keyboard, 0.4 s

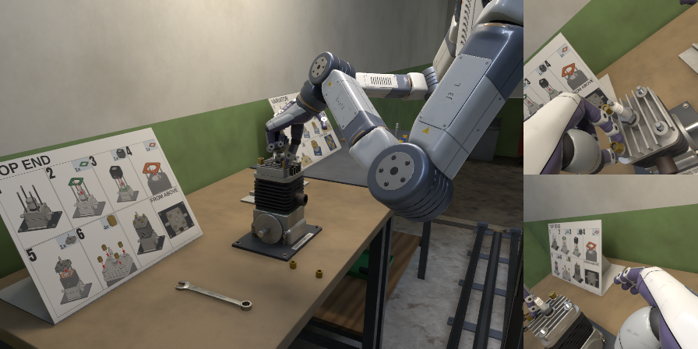R 101 217 1153, -15 57 -81, -98 0 19, 96, tips 15 -20 119, 21 114 120, 4 115 121, -13 115 118, -28 112 97. L 53 255 940, 0 100 0, 90 0 -43, 0, tips 6 -38 125, 23 -55 126, 7 -45 71, -10 -41 62, -22 -41 56. Base. Camera 469, 0 29 96, 100 0 0

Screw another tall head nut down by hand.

L> z6 thumb 7 7 0 index -6 -7 0
